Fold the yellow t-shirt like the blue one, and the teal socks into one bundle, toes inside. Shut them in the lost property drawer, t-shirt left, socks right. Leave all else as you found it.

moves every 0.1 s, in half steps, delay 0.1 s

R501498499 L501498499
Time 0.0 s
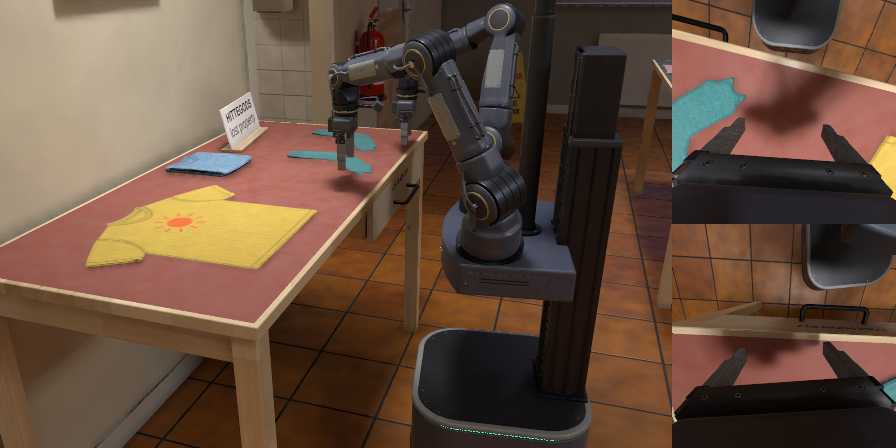C523 R550633741500600500479500402110e613542708 L501626660500600500480500402110e547548599

L502498484
L502496465
L501494446
L500492439
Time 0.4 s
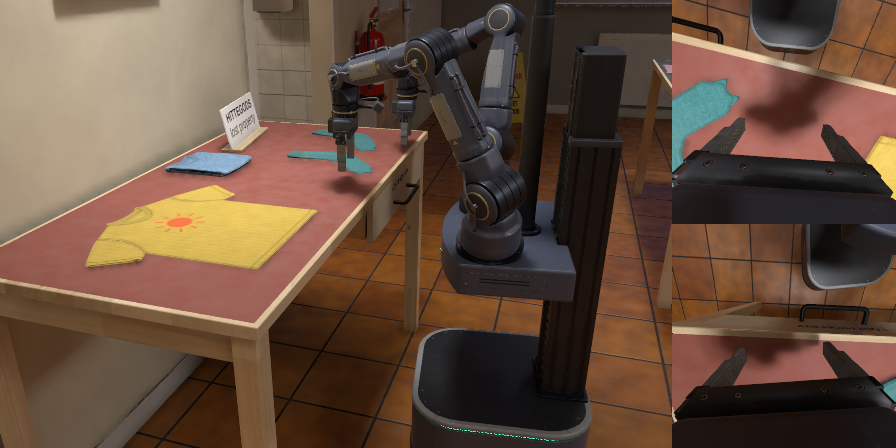C523 R550633741500600500480500402110e613542708 L501626654500600500480500402110e548546595

L500492434
L502490426
L502490421
L502490418
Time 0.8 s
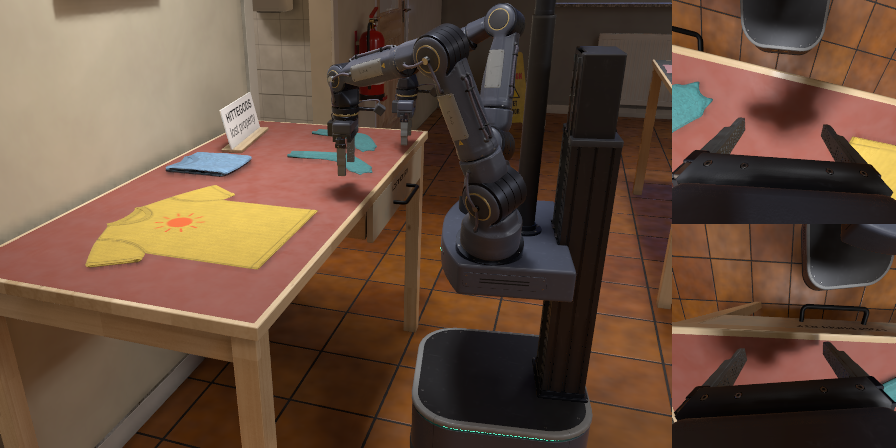C523 R550633741500600500480500402110e613542708 L501624637500600500480500402110e552544584

L500490414
L501490411
L501490408
L501490405
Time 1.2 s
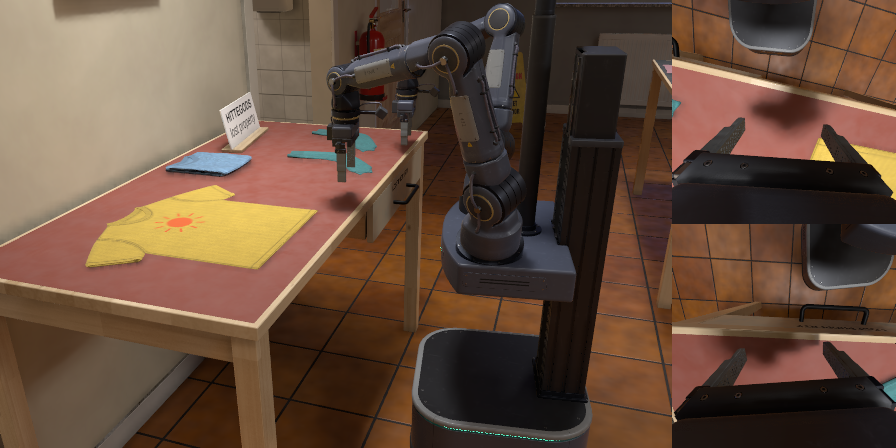C523 R550633741500600500480500402110e613542708 L501622619500600500480500402110e559542572

L501490405
L502488404
L502488404
L501490408
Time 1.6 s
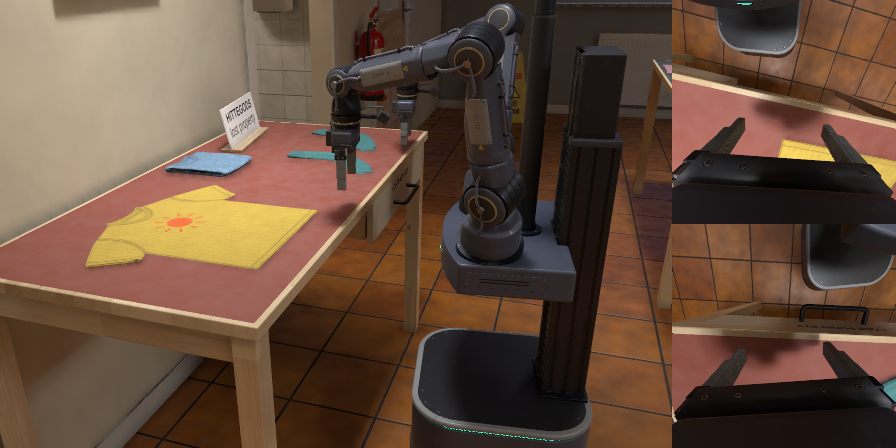C523 R550633741500600500480500402110e613542708 L501620599500600500480500402110e566542563

L501490408
L502490410
L502490410
L502490412
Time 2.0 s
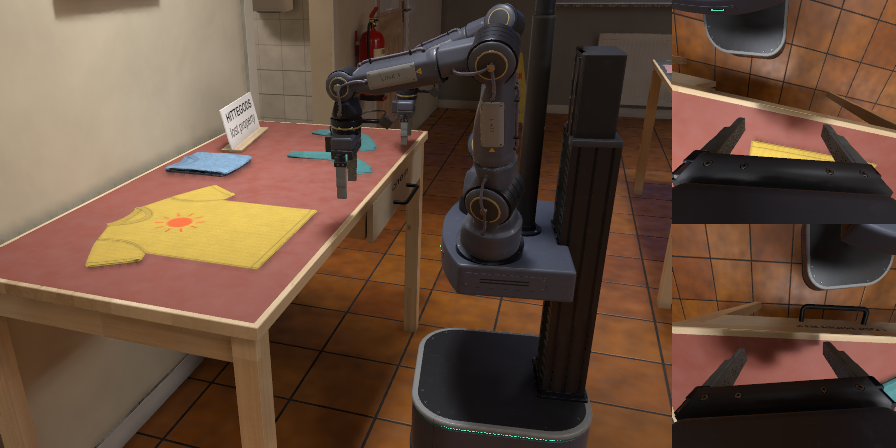C523 R550633741500600500480500402110e613542708 L501618582500600500480500402110e573542557

L502490421
L500490422
L500490425
L501492432
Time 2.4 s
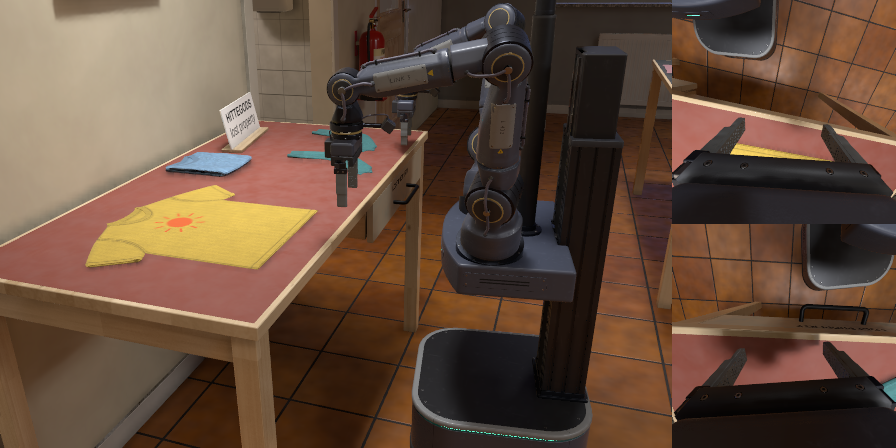C523 R550633741500600500480500402110e613542708 L501617566500600500480500402110e577543555

L501494441
L501494446
L501496460
L502496482
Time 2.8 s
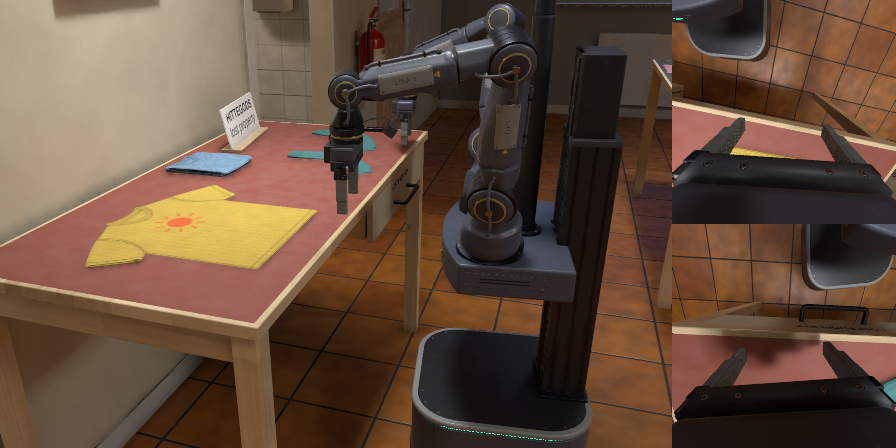C523 R550633741500600500480500402110e613542708 L501615555500600500480500402110e578543555

hold
hold
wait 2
E503498
E522488
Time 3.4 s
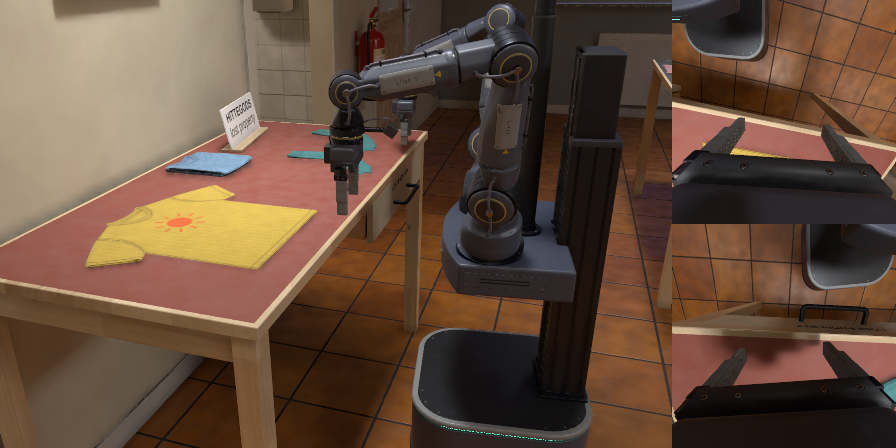C523 R550633741500600500480500402110e613542708 L501615554500600500480500402110e578543554

E552471
E584454
E604443
E602444
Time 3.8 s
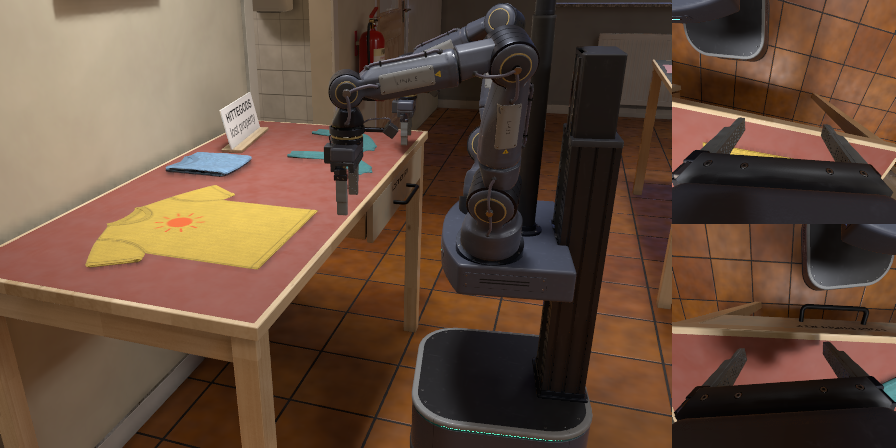C523 R550633741500600500480500402110e613542708 L501615554500600500480500402110e578543555

E579456
hold
hold
hold
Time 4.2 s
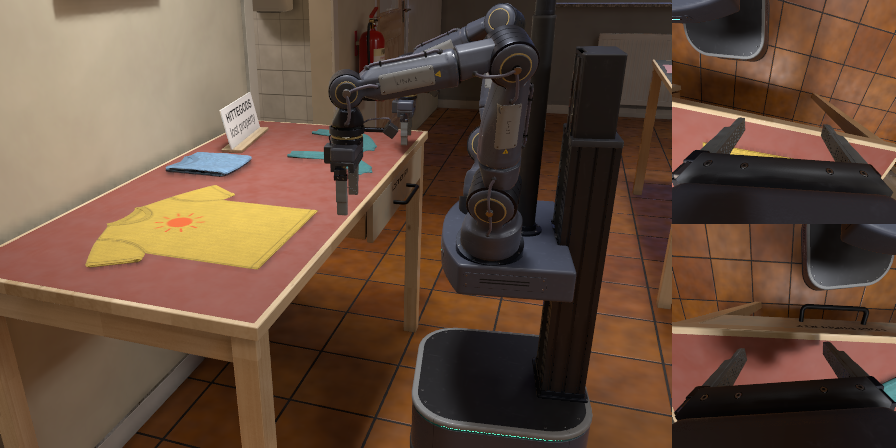C523 R550633741500600500480500402110e613542708 L501615554500600500480500402110e578543555

hold
hold
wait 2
R502498500 L502498500
R502490500e500490500 L502490500e500490500
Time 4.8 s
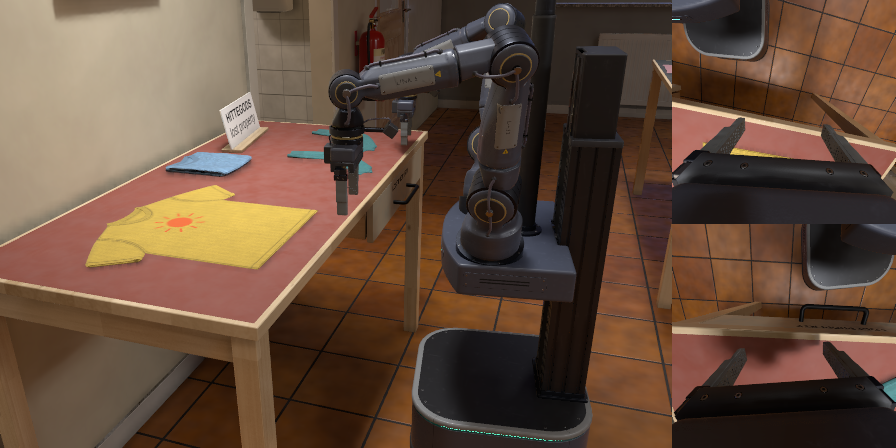C523 R550633741500600500480500402110e613542708 L501615554500600500480500402110e578543554

R502478500e500478500 L502478500e500480500
R500466500e500466500 L500468500e500466500
R502460500e500460500 L502460500e500460500
R502450500e502456500 L502448500e502456500
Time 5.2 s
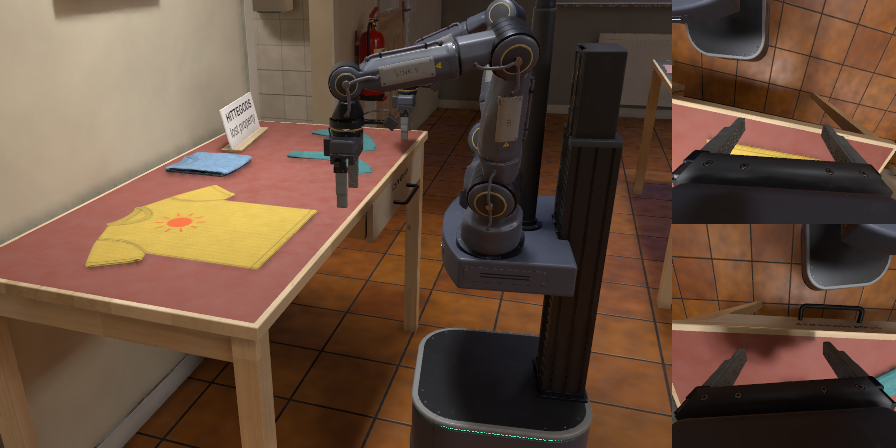C523 R550625741500600500480500402110e613536708 L501608554500600500480500402110e578537554

R502444500e504456497 L502442500e502456500
R500450500e502458498 L502450500e500458500
R502456500e502458500 L502458500e500458500
R502456500e500458500 L502458500e500458500
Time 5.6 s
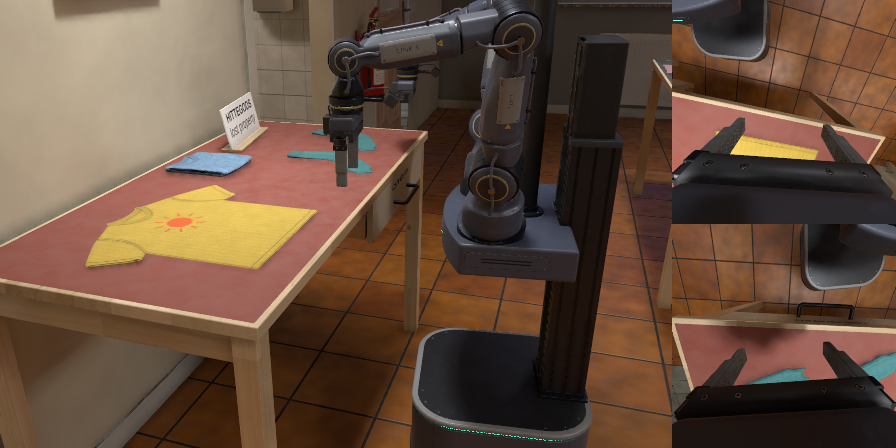C523 R550614741500600500480500402110e614527707 L501597554500600500480500402110e578528554

R502460500e500458500 L502460500e500458500
R502460500e500458500 L502458500e500458500
R502456500e500458500 L500456500e500458500
R500456500e500458500 L500456500e500458500
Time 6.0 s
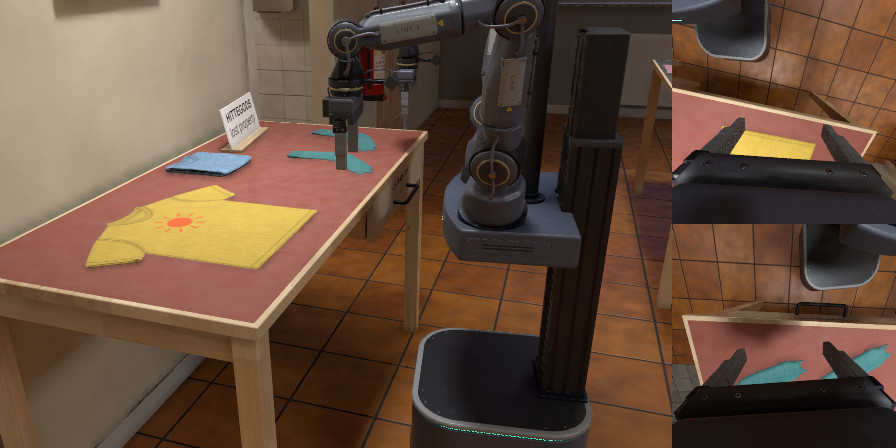C523 R550607741500600500480500402110e614518707 L501589554500600500480500402110e578519554

R500458500e500458500 L502458500e500458500
R502458500e500458500 L502458500e500458500
R502456500e500458500 L502456500e500458500
R502458500e500458500 L502458500e500458500
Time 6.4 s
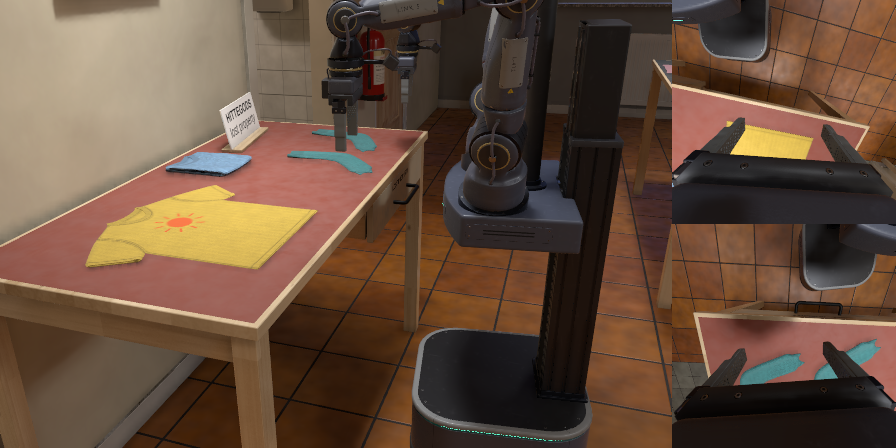C523 R550597741500600500480500402110e614509707 L501579554500600500480500402110e578510554

R502460500e500458500 L502460500e500458500
R502458500e500458500 L502458500e500458500
R502458500e500458500 L502458500e500458500
R502458500e500458500 L502458500e500458500
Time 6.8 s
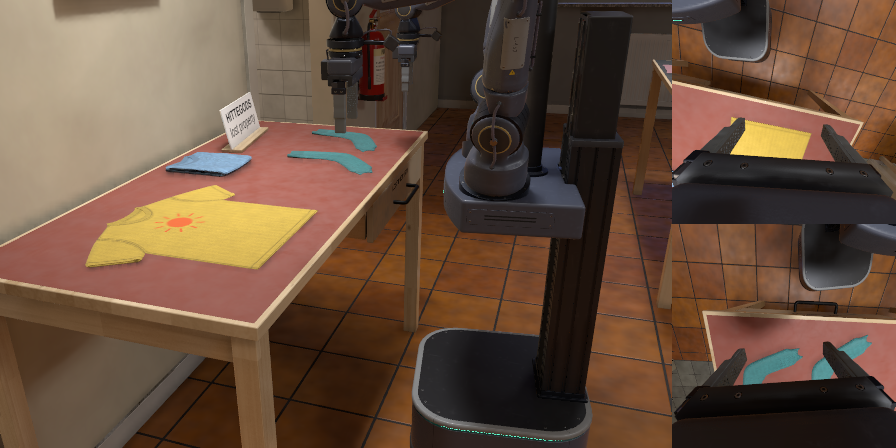C523 R550589741500600500480500402110e614500707 L501572554500600500480500402110e578501554

R502462500e498458500 L502462500e500458500
R502470500e496458503 L502468500e498458500
R502480500e496470503 L502480500e498470500
R502492500
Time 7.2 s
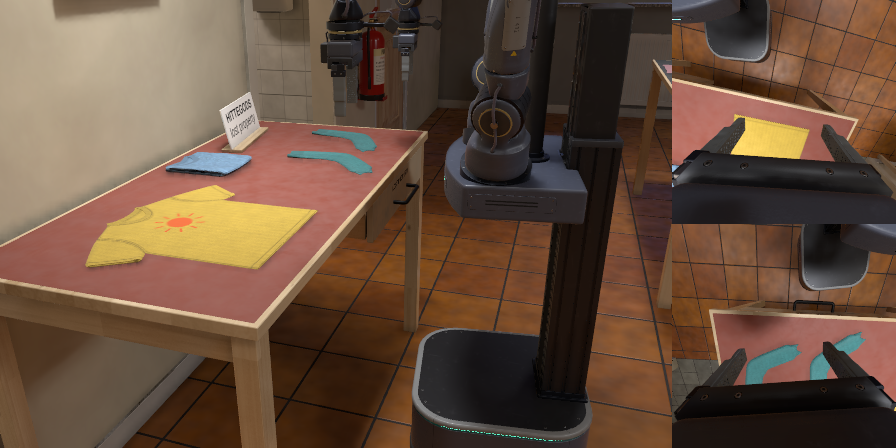C523 R550583741500600500480500402110e613492708 L501566554500600500480500402110e578493555

hold
hold
hold
hold
B500501500
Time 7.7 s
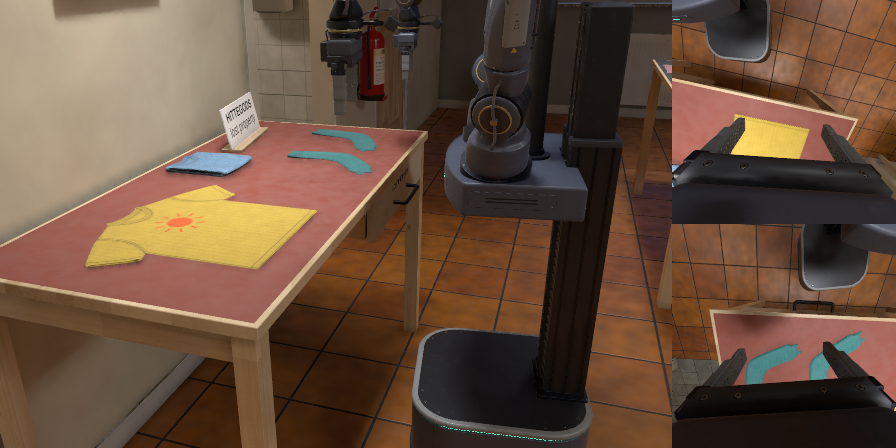C523 R550583741500600500480500402110e613492708 L501566554500600500480500402110e578493555

B502505499
B505513497
B509524495
B512533494
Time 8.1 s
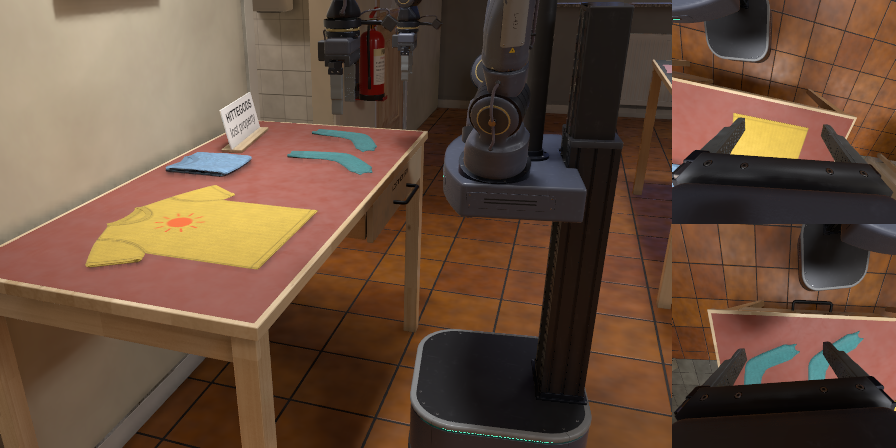C523 R548583737500600500479500402110e611492703 L498565551500600500479500402110e574493550

B515541492
B517548490
B520554489
B522559489
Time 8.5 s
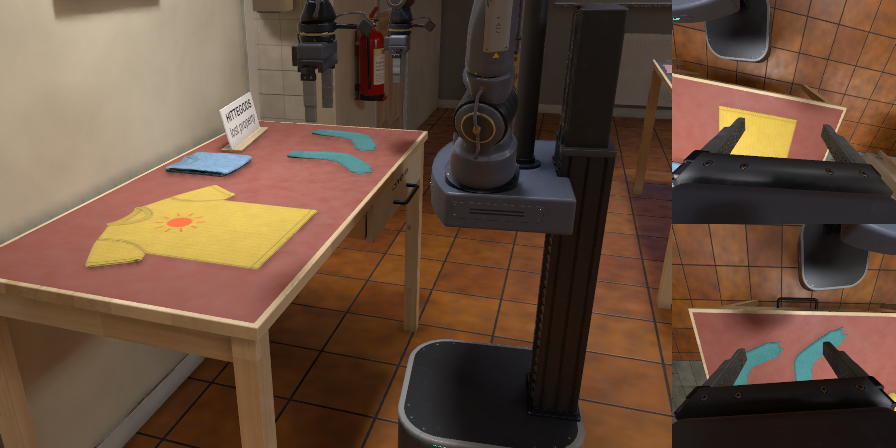C523 R539583718500600500476500403110e602492685 L482565534500600500476500403110e561493533

B523563488
B524566487
B525566487
B525567486
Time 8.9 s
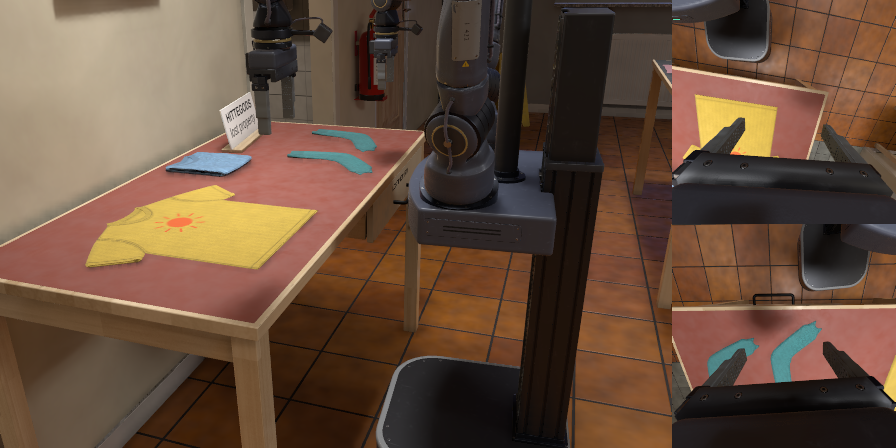C523 R526583696500600500472500404110e588492661 L463565513500600500472500404110e542493511

B524564487
B522561488
B521557489
B519551490
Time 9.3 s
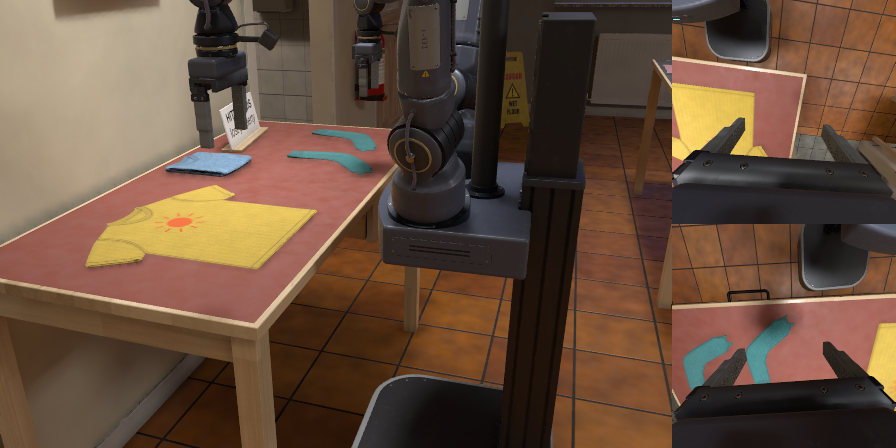C523 R514583675500600500469500405110e575492638 L444566496500600500469500405110e523493490

B516544491
B513537492
B510527494
B507518497
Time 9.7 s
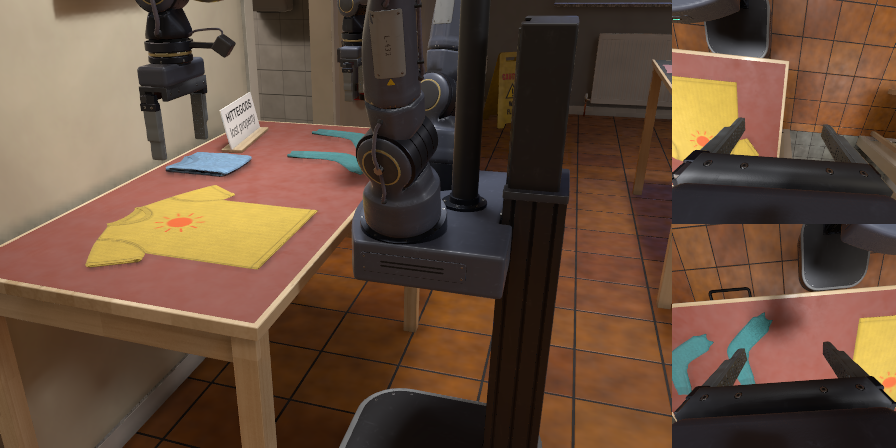C523 R507583665500600500467500406110e566492624 L434566486500600500467500406110e511493477

B503509499
hold
hold
hold
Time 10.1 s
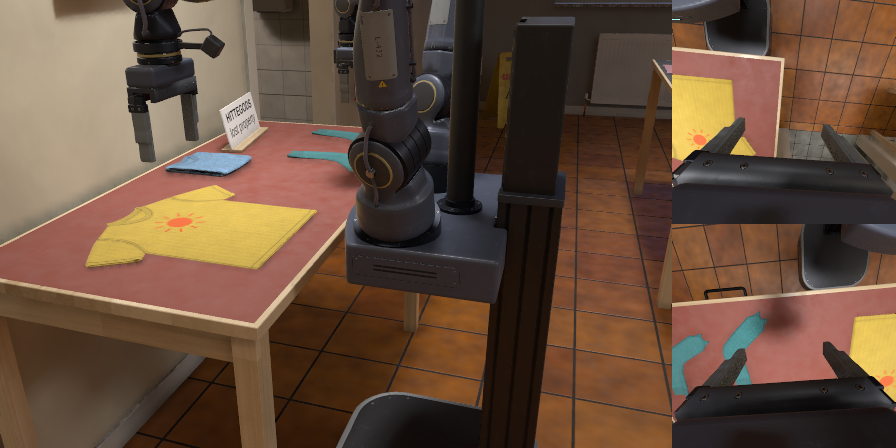C523 R507583664500600500467500406110e565492622 L433565486500600500467500406110e509493475

hold
hold
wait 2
E500504
E500521
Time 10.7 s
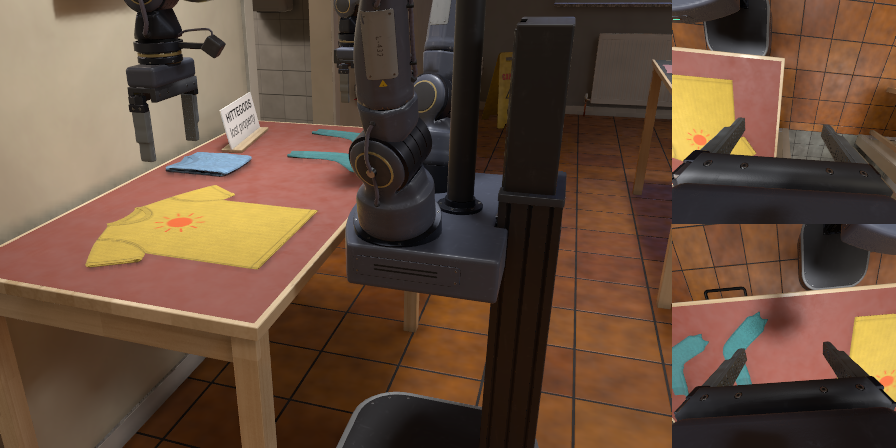C523 R506583664500600500467500406110e565492622 L433565485500600500467500406110e509493475

E500544
E500558
E500551
hold
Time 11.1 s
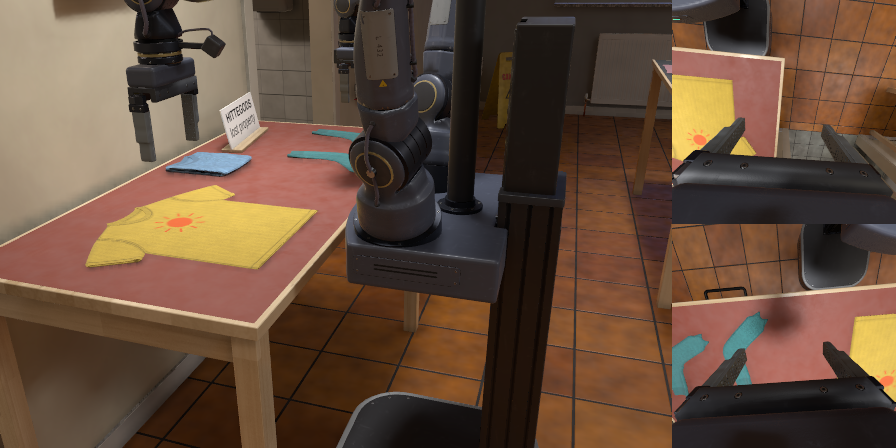C523 R506583664500600500467500406110e565492622 L433565485500600500467500406110e509493475

hold
hold
hold
hold
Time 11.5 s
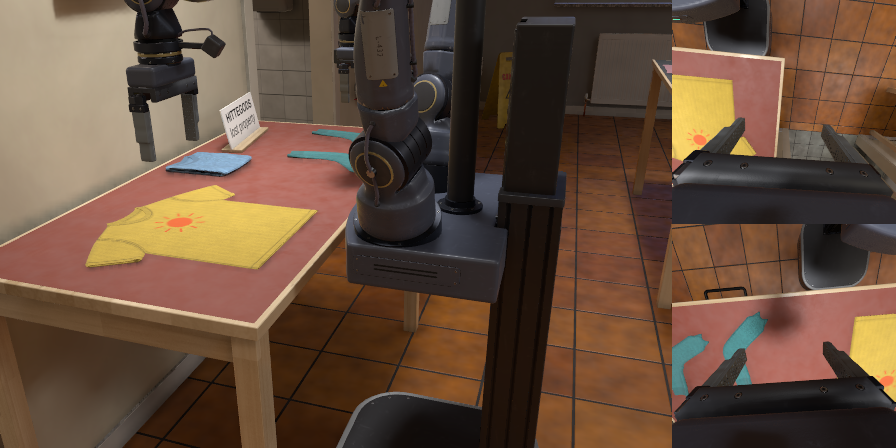C523 R506583664500600500467500406110e565492622 L433565485500600500467500406110e509493475

hold
R501500496500498500497 L503500501500502500497
R491500482500492500500 L508500516500508500500
R481500464500484500500 L512500534500516500493
R473500454500478500500 L515502543500522500500
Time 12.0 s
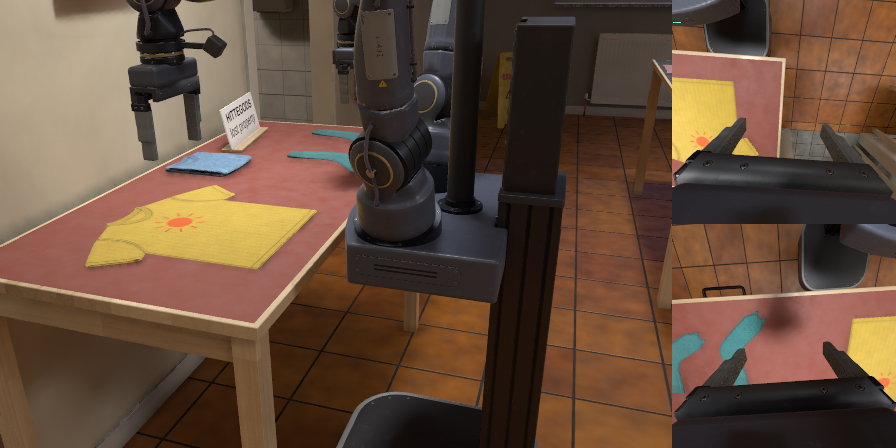C523 R504583660500600500472500404107e565492622 L434566489500600500462500408103e510493475

R471502447500476500491 L517506547500526500495
R469506443500474500500 L520510550500526500500
R467508442500470500495 L519514555500528500495
R466510440498468501500 L519518555500530500500
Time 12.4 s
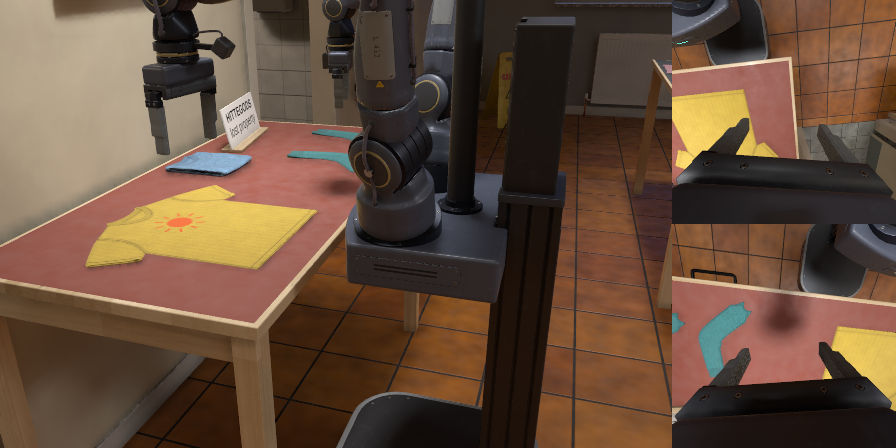C523 R497584649501600500491500400093e564493624 L437568499500600499445500417093e510493475

R465512438499468503494 L520524557502534499494
R468516439501468502500 L521528554502534499500
R468518439500464500494 L519534555500536500495
R469522441500464500500 L519538553500536500500
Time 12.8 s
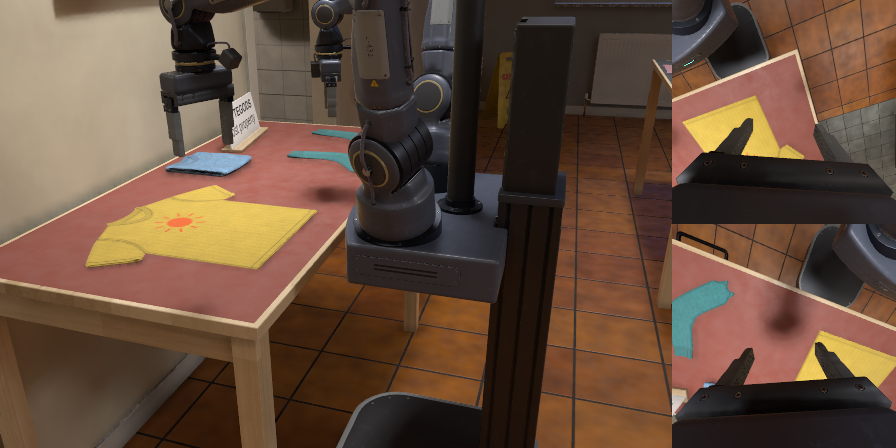C523 R490588636500600500516500401081e559493627 L441574511500600499425500433082e507493477

R470526445498464501494 L519544553500536500493
R471530447498464501500 L520548550503536501500
R473532448500462500494 L519552548503538501494
R474536450500462500500 L518556545500538500500
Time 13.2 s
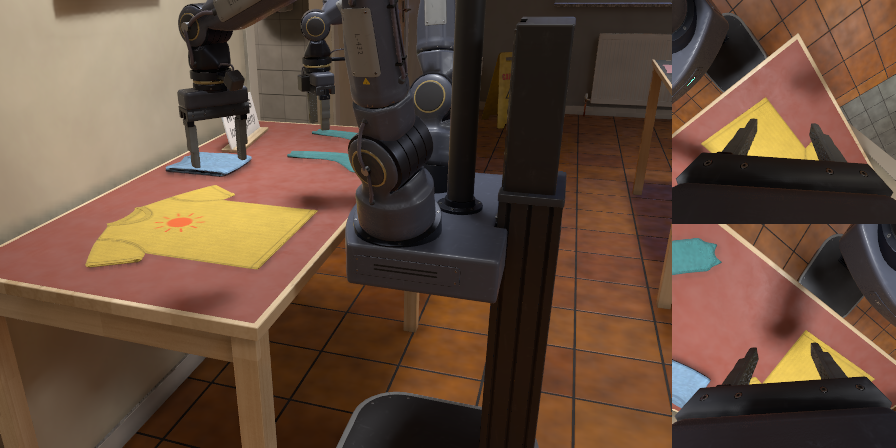C523 R483594624500600500542500409069e549494630 L445584522500600500410500456069e503492481

R478536455500462500494 L515558542500538500494
R479540459498462501500 L513560538500538500500
R482540462499462503495 L514562535500538500495
R486542467501464502500 L513562531502536499500
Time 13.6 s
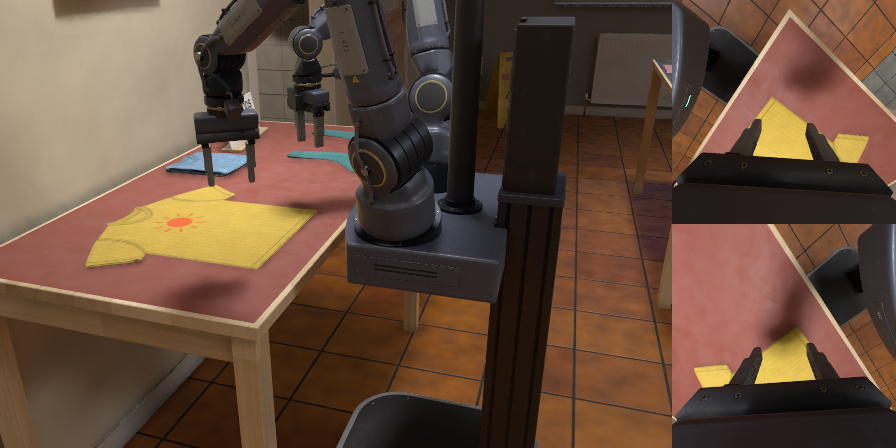C523 R478604615500600500568500427058e538497633 L448599532500600499401500486058e495492489

R489544468500464500494 L513564530503536501495
R488542472500466500500 L511560524501534502500
R491544475498468501500 L510560522500534500497
R493546479498470501500 L509558518500530500500
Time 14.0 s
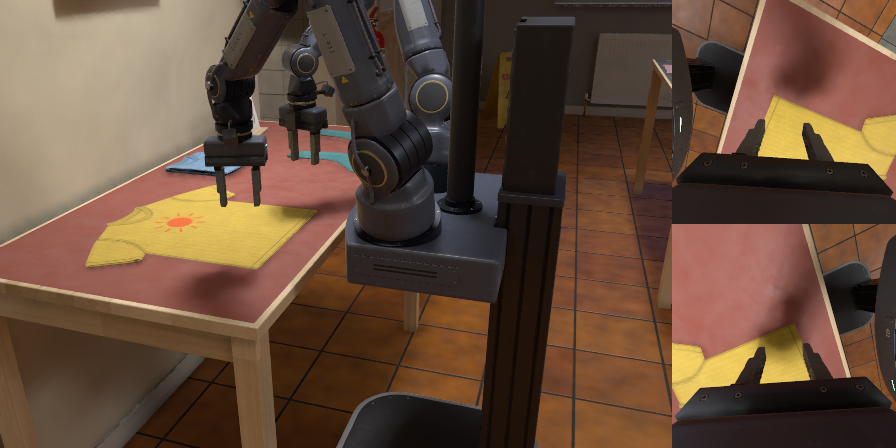C523 R476612610500600500582499443052e527500635 L449611536500600500400500508050e485495497

R494548483501472502500 L507558514500526500500
R497556486501476502500 L507564513500526500500
R499564490500480500497 L506566511503522501500
R499566492500482500500 L505564509503518501500
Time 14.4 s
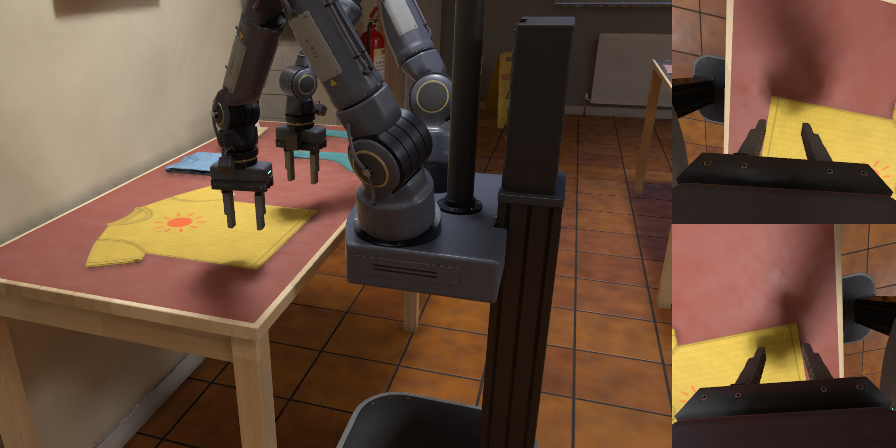C523 R475624607500600500591500459052e516506636 L450625539500600500404500527050e475500505

R500558494500484500500 L504556505500516500500
R502536495500490500500 L503536503
hold
hold
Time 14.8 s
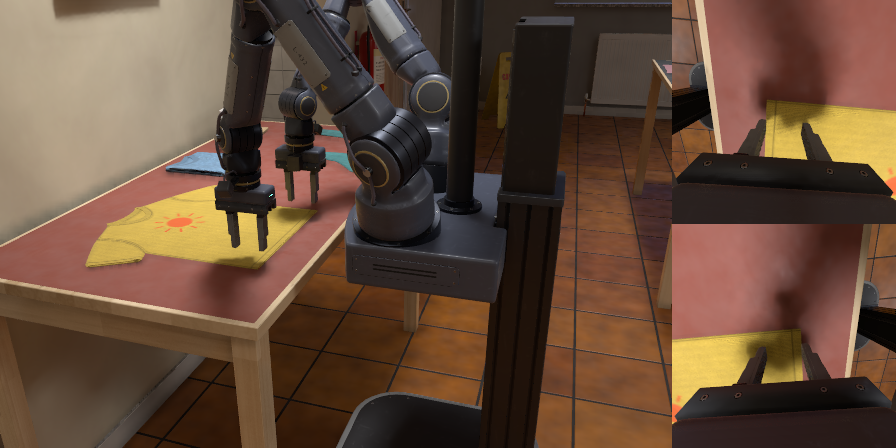C523 R474633606500600500594499466049e509510635 L451633540500600500406500533050e470504511

R502498499
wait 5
R502498499
L501498497
hold
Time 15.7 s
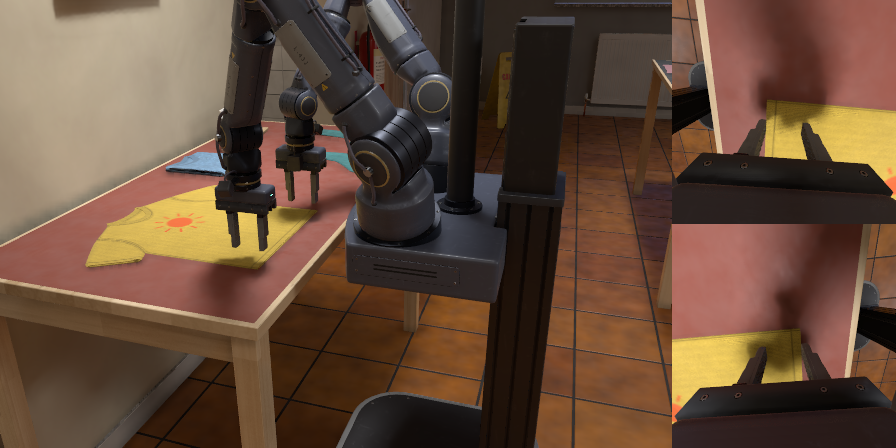C523 R474632606500600500594500466049e509510635 L451632540500600500406500533050e470504511

hold
R502498499
hold
R502502499 L502502499
R501510497 L502510499
R499518498 L500518500
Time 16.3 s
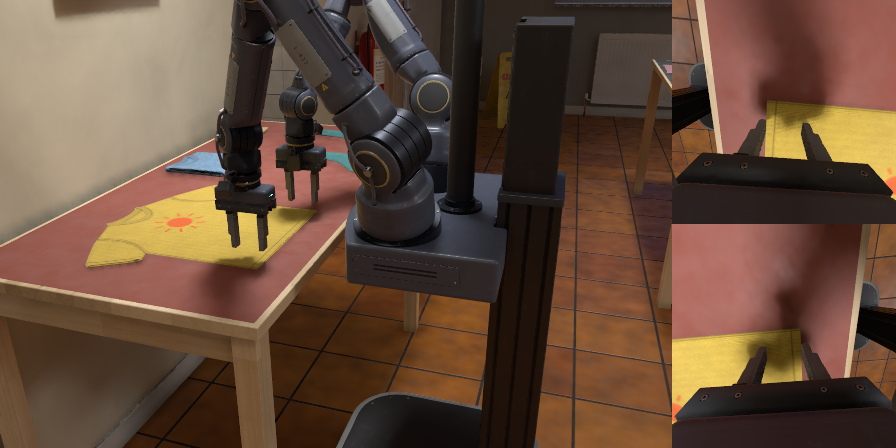C523 R475633606501600500594499466049e508510635 L451633540500600500406500533050e469504511

R497522499 L497522499
R499522498 L497522499
R499520498 L499520498
R500516500 L501514497
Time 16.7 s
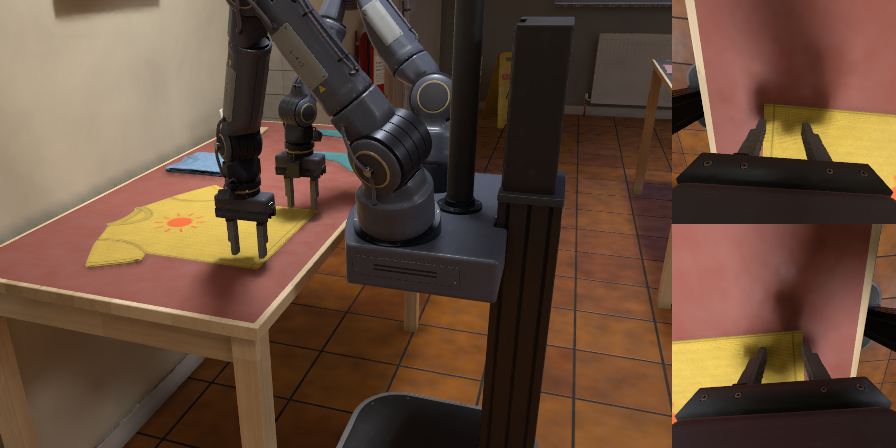C523 R474638606500600500594499466049e504513634 L450638540500600500406500533050e466507514

L502506499
hold
hold
hold
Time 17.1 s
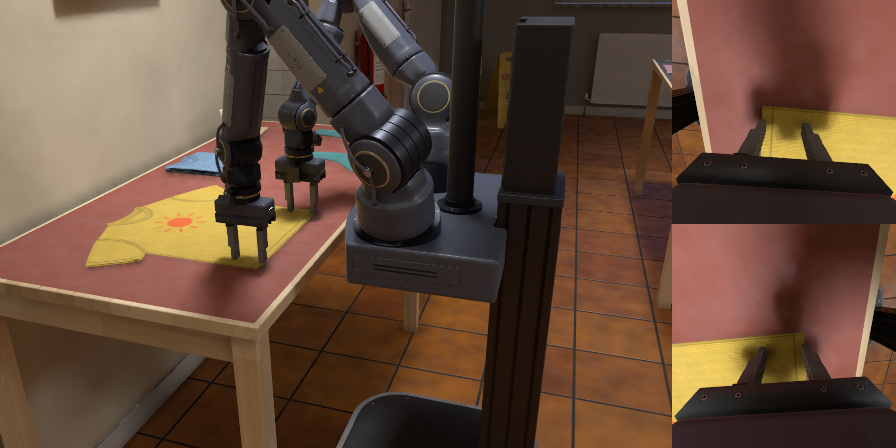C523 R474639606500600500594500466049e503514634 L450639540500600500406500533050e465508515

R502502499 L501502497
R502504499 L502506499
R501504497e496508506
hold
hold
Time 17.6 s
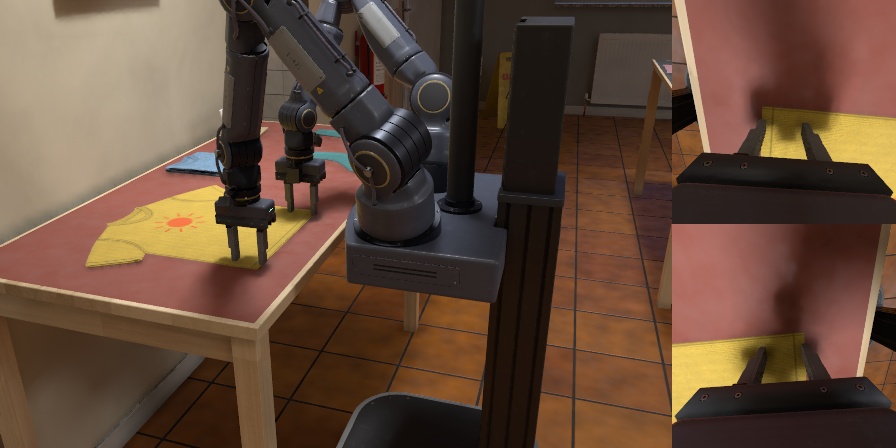C523 R474640606500600500594500466049e502514635 L450640540500600500406500533050e465508516

hold
R502504499 L500502500
L500504500
R502504499 L502504499
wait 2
R500504500500500500492 L502504499500500500490
R500502500500500500490 L502502499500500500490
L502502499500500500490
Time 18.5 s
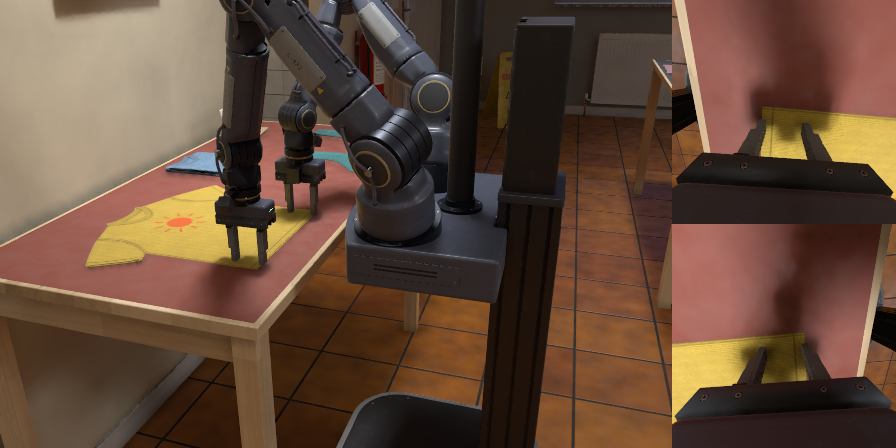C523 R474640606501600500594499466049e502515635 L450640540500600500406501533050e465508516

hold
L501502497501500502497
R503502501500500500497
L502502499500500500500
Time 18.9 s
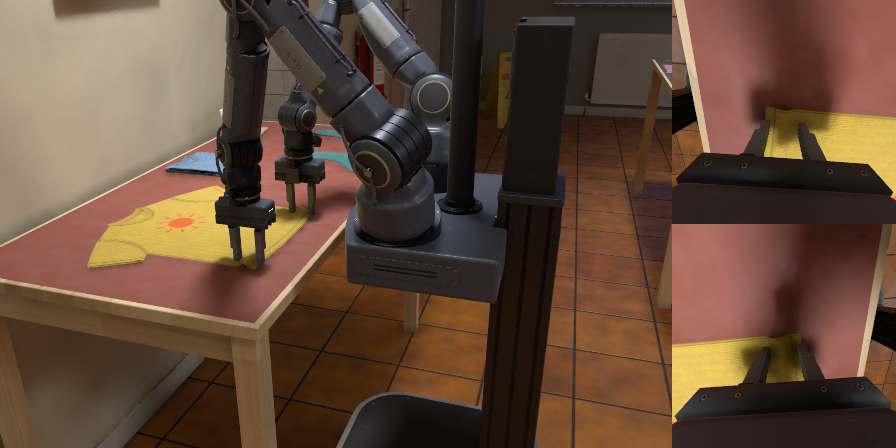C523 R473640606500600500594500466037e502515635 L450640540500600500406500533040e465508516

hold
hold
hold
R503502501500500500493 L500502500500500500492
hold
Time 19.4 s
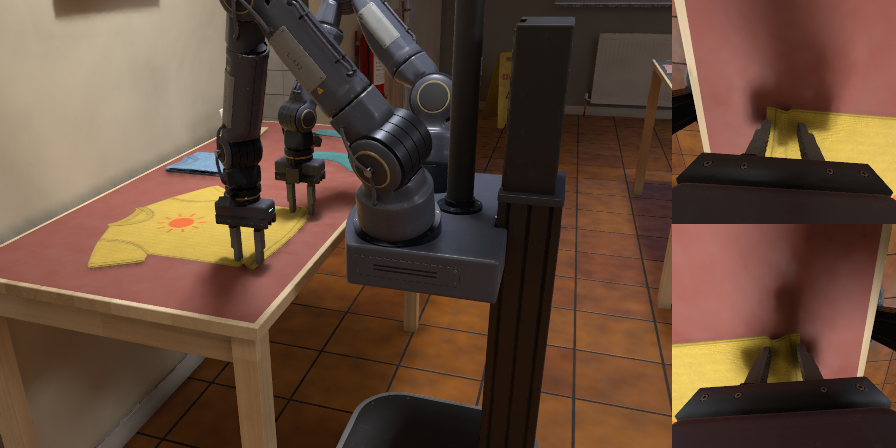C523 R473640606500600500594500466031e502515635 L450640540500600500406500533031e465508516

L501502497
hold
R502502499500500500494 L502502499501500502495
hold
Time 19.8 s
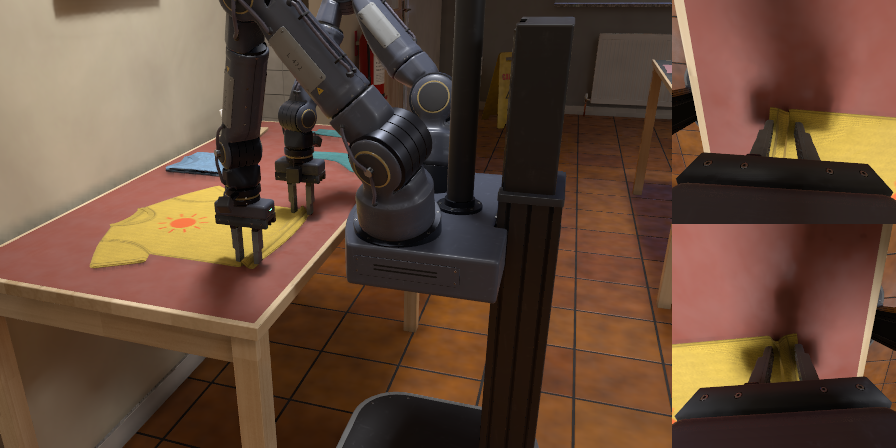C523 R474640606500600499594499466024e503515635 L450640540500600500406500533025e465508516

L502502499500500500500
hold
R502502499503500501494 L502502499500500500493
hold
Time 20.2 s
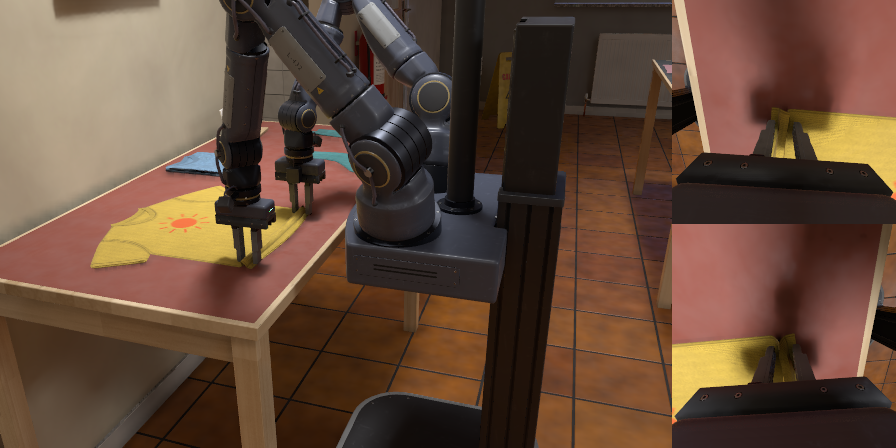C523 R474640606500600500594500466019e502514635 L450640540500600500406500533018e465508516

R502502499500500500500
hold
R503504501500500500493 L501502497500500500494
hold
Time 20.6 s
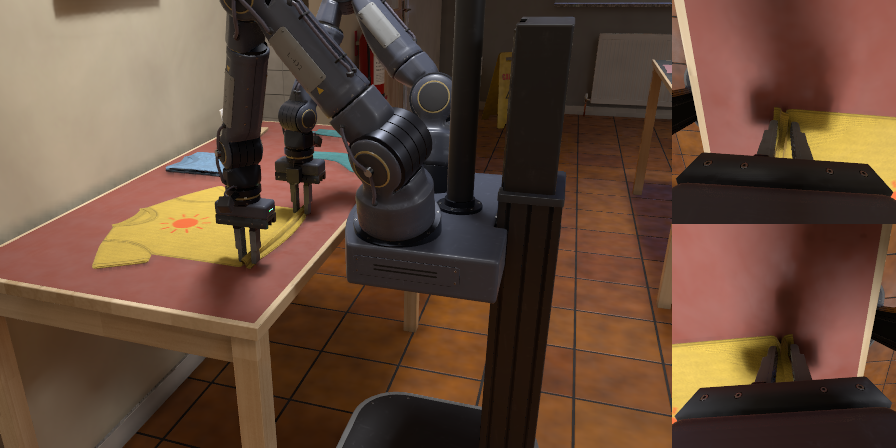C523 R474640606500600500594500466012e502514635 L450640540500600500406500534012e465508516

hold
hold
R502502499500500500494 L500502500500500500494
R502502499500500500494 L500502500500500500494
hold
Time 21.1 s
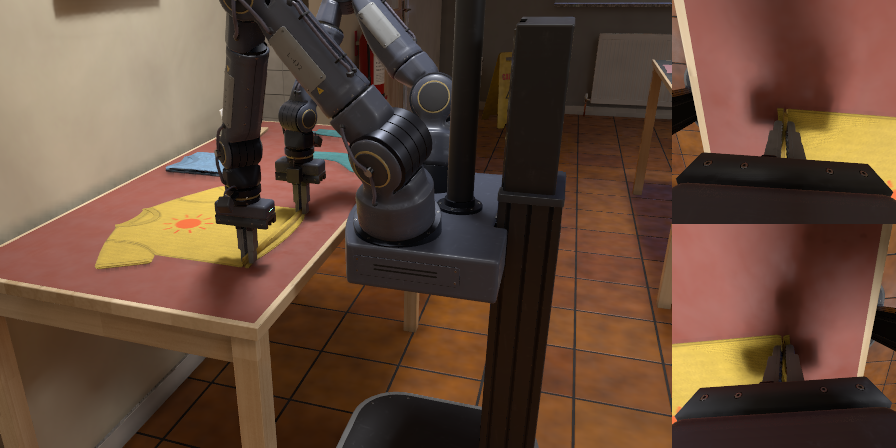C523 R474640606500600500594500466004e502514635 L450640540500600500406500534005e465508515

L502502499
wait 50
R504490501 L504490499e509492501
R504478501 L504476499
R506468498 L506466498
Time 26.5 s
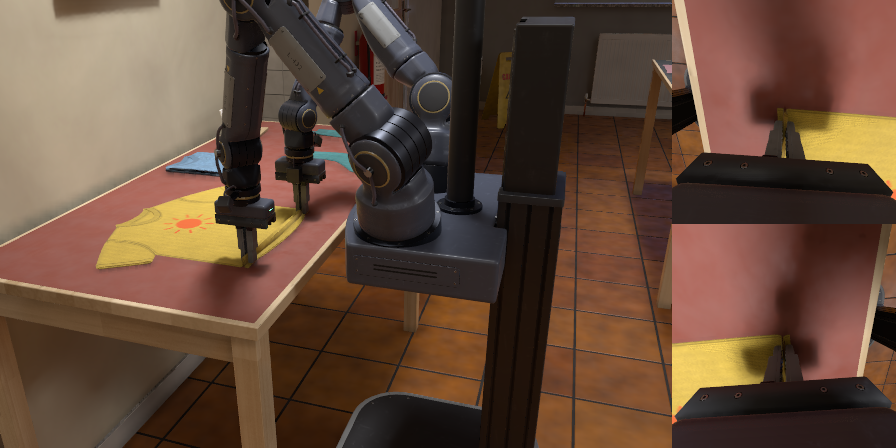C523 R474638606500600500594500466004e504513635 L450639540500600500406500534005e467506515

R508462497 L506464498
R508458497 L508460497501500502500
R508458497501500502500 L508458497501500504500
R508458497502500506500 L509456497502500506500
